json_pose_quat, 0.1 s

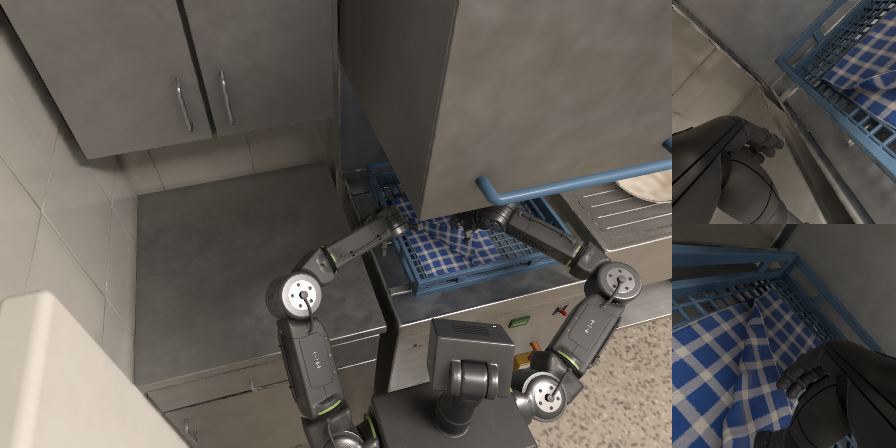R 567 -281 134, 0 0 -100, 99 16 0, 40, tips 13 13 105, 17 66 106, 3 66 105, -11 66 102, -24 68 92. L 568 -30 191, 0 0 -100, -100 0 0, 81, tips 13 10 103, 18 -89 104, 3 -90 105, -11 -90 102, -24 -88 86. Camera -178 266 1188, 63 -15 -76, -25 -97 -1
{"right": {"position": [0.567, -0.281, 0.134], "rotation": [0.002, 0.647, 0.763, 0.000], "gripper": 0.040, "thumb": [0.013, 0.013, 0.105], "index": [0.017, 0.066, 0.106], "middle": [0.003, 0.066, 0.105], "ring": [-0.011, 0.066, 0.102], "little": [-0.024, 0.068, 0.092]}, "left": {"position": [0.568, -0.030, 0.191], "rotation": [0.000, 0.708, -0.706, -0.002], "gripper": 0.081, "thumb": [0.013, 0.010, 0.103], "index": [0.018, -0.089, 0.104], "middle": [0.003, -0.090, 0.105], "ring": [-0.011, -0.090, 0.102], "little": [-0.024, -0.088, 0.086]}}

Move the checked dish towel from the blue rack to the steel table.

{"right": {"position": [0.553, -0.260, 0.150], "rotation": [0.002, 0.666, 0.746, 0.006], "thumb": [0.013, 0.012, 0.105], "ring": [-0.010, 0.066, 0.102], "little": [-0.023, 0.068, 0.092]}, "left": {"position": [0.567, -0.030, 0.191], "rotation": [0.000, 0.708, -0.707, -0.001]}}
